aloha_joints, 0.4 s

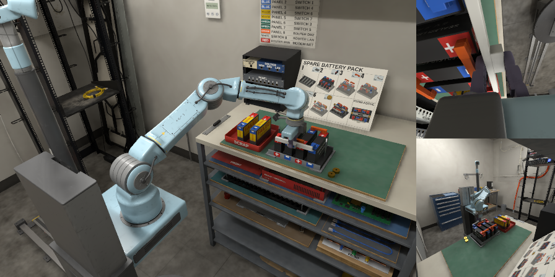R joints 6 65 -61 64 27 91 3, 620 -338 126, 0 -2 -100, -100 0 0, 24. Torso joints 581. Base. Camera -376 -724 836, 64 54 -54, 60 -80 -9
[0.104, 1.137, -1.062, 1.125, 0.470, 1.593, 0.058, 0.33, 0.581, 0.000, 0.000, 0.000]

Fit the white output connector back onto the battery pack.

[0.100, 1.127, -1.063, 1.132, 0.458, 1.597, 0.057, 0.00, 0.581, 0.000, 0.000, 0.000]
